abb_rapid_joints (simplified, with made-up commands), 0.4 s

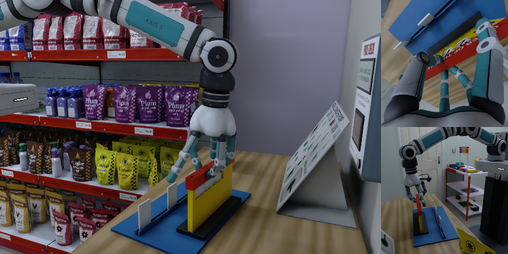R joints 0 64 52 3 70 17, 752 9 142, -10 4 -99, 94 -32 -11, 19, tips 0 -19 147, 90 -29 145, 9 14 146, -9 14 146, -100 -33 140. Torso joints 727. Base. Camera 844 -617 380, -20 96 -22, 98 21 0
MoveAbsJ [0.2,64.1,51.9,2.7,69.7,17.4], v10, fine, tool0;
g_MoveTo 19.1;
Set_thumb [0.0,-19.2,147.0];
Set_index [89.6,-29.1,145.1];
Set_middle [9.3,14.0,146.3];
Set_ring [-9.4,13.7,146.0];
Set_little [-99.6,-32.5,140.2];
Set_torso [726.8];
Set_base [0.0,0.0,0.0];

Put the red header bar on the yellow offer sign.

MoveAbsJ [-1.0,61.4,54.3,2.0,68.2,18.8], v60, fine, tool0;
g_MoveTo 25.1;
Set_thumb [0.0,-22.4,146.9];
Set_index [90.1,-29.7,144.9];
Set_middle [12.7,17.0,146.2];
Set_ring [-12.1,16.7,146.1];
Set_little [-99.2,-32.1,140.9];
